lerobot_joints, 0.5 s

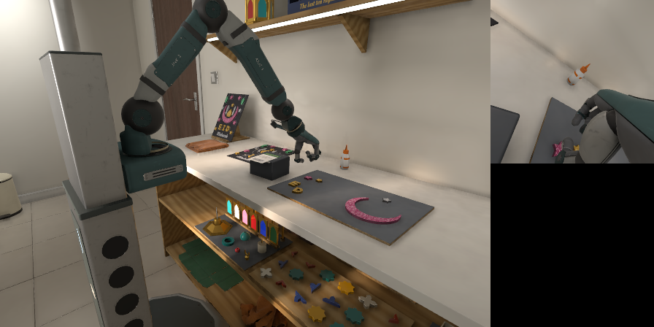R joints 23 32 115 -3 -2, 571 -207 65, -1 -2 -100, 93 -37 0, 13, tips 18 27 107, 18 67 108, 7 43 74. Torso joints 615. Base. Camera -206 -765 379, 61 72 -32, 76 -65 -2
{"j1.pos": 23.5, "j2.pos": 31.6, "j3.pos": 114.7, "j4.pos": -3.3, "j5.pos": -2.2, "grip.pos": 14, "thumb_x.pos": 17.5, "thumb_y.pos": 26.9, "thumb_z.pos": 106.5, "index_x.pos": 17.6, "index_y.pos": 66.9, "index_z.pos": 107.6, "middle_x.pos": 6.6, "middle_y.pos": 43.4, "middle_z.pos": 74.0, "t1.pos": 614.9, "forward.pos": 0.0, "left.pos": 0.0, "turn_left.pos": 0.0}

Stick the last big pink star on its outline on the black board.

{"j1.pos": 26.4, "j2.pos": 36.9, "j3.pos": 114.7, "j4.pos": -8.9, "j5.pos": -2.8, "grip.pos": 14, "thumb_x.pos": 17.5, "thumb_y.pos": 26.7, "thumb_z.pos": 106.5, "index_x.pos": 17.6, "index_y.pos": 66.9, "index_z.pos": 107.6, "middle_x.pos": 6.6, "middle_y.pos": 43.4, "middle_z.pos": 74.1, "t1.pos": 614.9, "forward.pos": 0.0, "left.pos": 0.0, "turn_left.pos": 0.0}
